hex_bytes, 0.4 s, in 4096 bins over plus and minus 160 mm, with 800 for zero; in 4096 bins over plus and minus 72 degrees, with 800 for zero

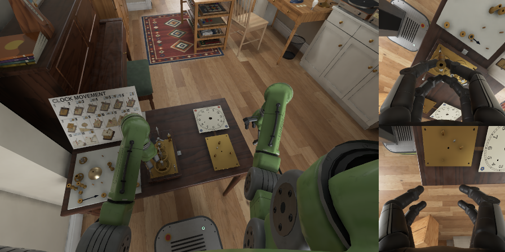R 303 651 404, 0 100 0, -22 0 98, 69, tips 18 -43 147, 18 42 147, -18 42 147, -18 -42 146. L -171 674 283, -1 100 0, -68 -1 73, 8, tips 19 11 146, 18 -14 146, -18 -4 146, -18 7 146. Base. Camera 858, 0 82 57, 100 0 0

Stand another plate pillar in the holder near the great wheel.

7FB8038038008008007248008008008008008008008008008008008004725997DE800800800FFF800800800800800800800800800800800800800800800
